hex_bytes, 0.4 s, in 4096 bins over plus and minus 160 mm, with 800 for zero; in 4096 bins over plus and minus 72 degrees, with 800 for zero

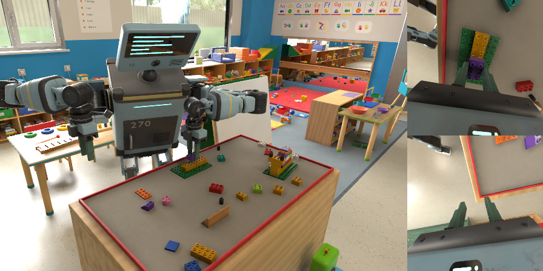R -389 430 850, 0 100 -1, 70 -1 -71, 42. L -33 525 1058, -1 100 0, 71 0 -71, 30. Base. Camera 598, 1 38 92, 100 -2 0

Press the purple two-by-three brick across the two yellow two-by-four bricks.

8008008008008008009D48127FD84980180180CFF9800800800
